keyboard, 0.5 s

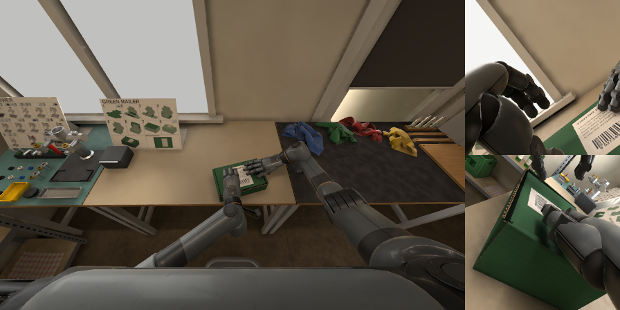R 159 710 426, -26 96 -1, -96 -26 -11, 28, tips 58 103 74, 33 142 97, 6 153 101, -22 144 97. L 1 623 351, -9 72 68, 8 69 -72, 50, tips 17 -13 123, 27 -80 125, 6 -80 124, -16 -80 121. Base. Head 0 52. Camera 1548, 0 79 62, 100 0 0

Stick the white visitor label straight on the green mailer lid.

R> x15 index 0 1 0 middle 0 -1 1 ring 0 0 -1 L> a27 f13 w3 k2 e2
